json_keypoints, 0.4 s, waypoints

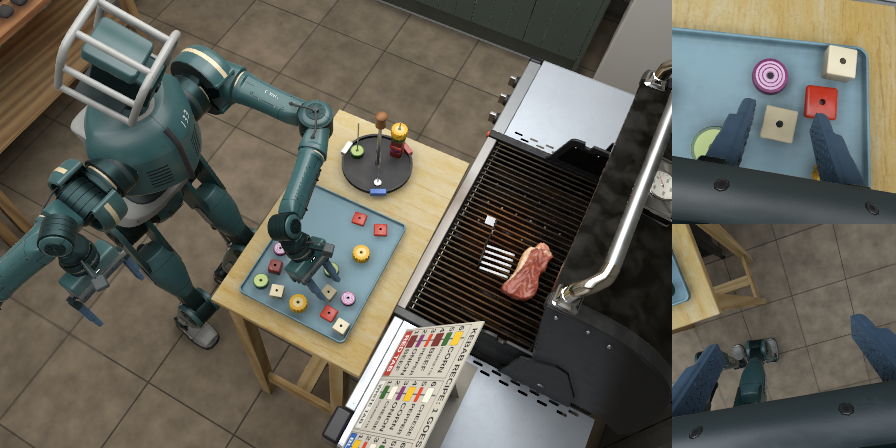R 303 -361 285, 29 -1 -96, 0 -100 1, 110. L 586 -25 55, 58 -3 -82, -5 -100 0, 49. Base. Camera 943 -515 1453, -27 40 -87, 83 56 0
{"right": {"points": [268.0, -360.3, 399.6, 303.2, -296.3, 284.3, 303.5, -426.3, 285.5]}, "left": {"points": [517.3, -21.1, 153.4, 584.7, -58.9, 55.3, 588.1, 9.8, 55.3]}, "base": [0.0, 0.0, 0.000]}

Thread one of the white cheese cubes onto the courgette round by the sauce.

{"right": {"points": [268.1, -360.5, 399.5, 303.3, -296.4, 284.2, 303.6, -426.4, 285.4]}, "left": {"points": [518.2, -19.4, 129.4, 585.2, -54.6, 31.4, 589.2, 6.7, 31.3]}}
